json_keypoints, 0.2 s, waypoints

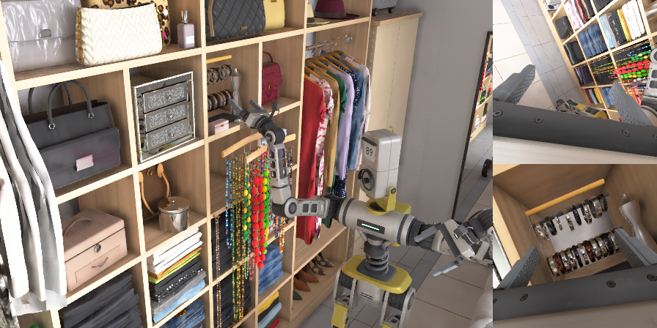R 290 -518 1698, -17 -88 45, -98 9 -19, 110. L 439 307 1389, 31 -68 -66, -59 -68 43, 110. Camera 1757 600 2200, -74 -55 -38, -60 80 0
{"right": {"points": [310.3, -412.4, 1644.2, 353.0, -523.9, 1710.3, 226.0, -511.7, 1685.2]}, "left": {"points": [401.8, 388.7, 1467.7, 401.0, 262.1, 1416.8, 477.2, 351.0, 1360.3]}}

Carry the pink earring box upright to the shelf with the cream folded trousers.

{"right": {"points": [314.7, -414.8, 1627.4, 365.3, -536.7, 1662.0, 236.7, -525.1, 1646.8]}, "left": {"points": [401.8, 388.9, 1467.7, 401.0, 262.3, 1416.9, 477.2, 351.2, 1360.4]}}
